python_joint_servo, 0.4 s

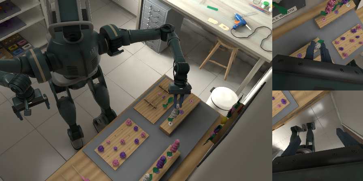R joints -2 122 30 117 -49 97 -141, 313 -314 385, 0 0 -100, 0 -100 0, 110. L joints 107 71 -101 96 -82 63 -3, 544 353 259, 47 -25 -84, -47 -88 0, 19. Torso joints 377. Base. Camera 980 -279 1369, -46 35 -82, 51 85 8
right.servo_j([-0.027, 2.127, 0.524, 2.040, -0.854, 1.691, -2.467])
right.gripper.move(0.110)
left.servo_j([1.875, 1.233, -1.756, 1.679, -1.434, 1.097, -0.050])
left.gripper.move(0.019)
torso.move(0.377)
base.move(0.000, 0.000, 0.000)

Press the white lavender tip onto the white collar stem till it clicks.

right.servo_j([-0.028, 2.128, 0.525, 2.039, -0.854, 1.690, -2.467])
left.servo_j([1.865, 1.219, -1.756, 1.672, -1.438, 1.087, -0.045])
left.gripper.move(0.018)
